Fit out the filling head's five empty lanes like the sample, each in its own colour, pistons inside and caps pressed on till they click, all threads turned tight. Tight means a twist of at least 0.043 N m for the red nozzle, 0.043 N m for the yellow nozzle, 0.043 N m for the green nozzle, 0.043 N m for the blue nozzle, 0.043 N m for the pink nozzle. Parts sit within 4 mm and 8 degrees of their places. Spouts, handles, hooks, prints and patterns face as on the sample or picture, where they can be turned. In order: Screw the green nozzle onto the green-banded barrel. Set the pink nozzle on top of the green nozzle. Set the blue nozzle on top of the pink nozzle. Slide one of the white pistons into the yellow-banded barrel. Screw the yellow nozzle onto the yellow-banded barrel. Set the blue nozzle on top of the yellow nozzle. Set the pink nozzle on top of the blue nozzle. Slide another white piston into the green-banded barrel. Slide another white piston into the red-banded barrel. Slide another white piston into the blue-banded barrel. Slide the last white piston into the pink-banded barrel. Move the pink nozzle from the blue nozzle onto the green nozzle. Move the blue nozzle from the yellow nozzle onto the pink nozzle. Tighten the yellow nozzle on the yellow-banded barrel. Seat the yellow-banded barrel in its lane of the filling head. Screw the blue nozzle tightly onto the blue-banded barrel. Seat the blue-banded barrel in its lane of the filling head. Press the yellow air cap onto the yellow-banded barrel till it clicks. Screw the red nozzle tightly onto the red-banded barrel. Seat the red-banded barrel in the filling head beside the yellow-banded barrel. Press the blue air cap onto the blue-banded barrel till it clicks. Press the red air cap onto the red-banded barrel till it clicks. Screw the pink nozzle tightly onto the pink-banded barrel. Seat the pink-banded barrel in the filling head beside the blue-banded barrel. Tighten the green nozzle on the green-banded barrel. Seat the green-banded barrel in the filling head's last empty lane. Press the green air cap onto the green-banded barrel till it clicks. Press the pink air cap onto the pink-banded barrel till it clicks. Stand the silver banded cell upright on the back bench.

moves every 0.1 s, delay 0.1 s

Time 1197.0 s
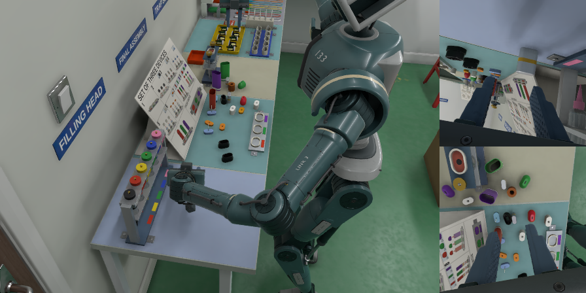C543 R514670608500600500600500500032e588624621 L477730467505557582400500505043e529672381

L535463487484501501500
L534463487483501500500
L535463487483500500500
L534463487484500501500
L533464487484500501500
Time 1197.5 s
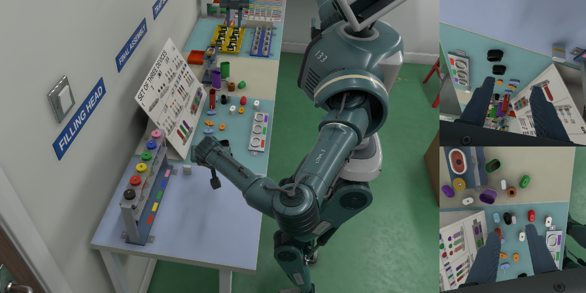C543 R514670608500600500600500500032e588624621 L495709460503579561400500505043e536652368

L528469489486500500500
L520477491490501500500
L510488495495501500500
L503497499
hold
